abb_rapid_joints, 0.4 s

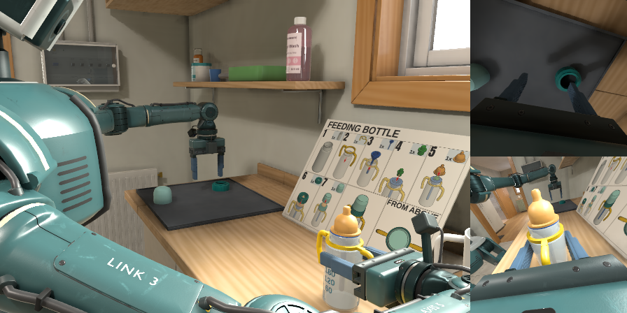R joints 66 26 -73 50 -25 84 -99, 533 -52 965, -30 95 -9, 95 30 1, 59. L joints 87 80 -84 65 89 -92 90, 410 624 945, 1 -1 -100, 97 26 0, 80. Torso joints 372. Base. Camera 230 -571 1244, 22 96 -19, 97 -22 0
T_ROB_R: MoveAbsJ [66.1,25.8,-72.6,50.2,-24.9,83.9,-98.6], vmax, fine, tool0;
T_ROB_R: g_MoveTo 59.0;
T_ROB_L: MoveAbsJ [86.5,79.8,-84.3,65.0,89.3,-91.6,90.2], vmax, fine, tool0;
T_ROB_L: g_MoveTo 80.4;
Set_torso [372.1];
Set_base [0.0,0.0,0.0];

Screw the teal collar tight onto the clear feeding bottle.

T_ROB_R: MoveAbsJ [66.1,25.8,-72.6,50.2,-24.9,83.9,-98.7], vmax, fine, tool0;
T_ROB_R: g_MoveTo 46.3;
T_ROB_L: MoveAbsJ [87.0,67.8,-83.3,45.9,86.9,-91.7,83.2], vmax, fine, tool0;
Set_base [-0.2,-0.1,0.0];
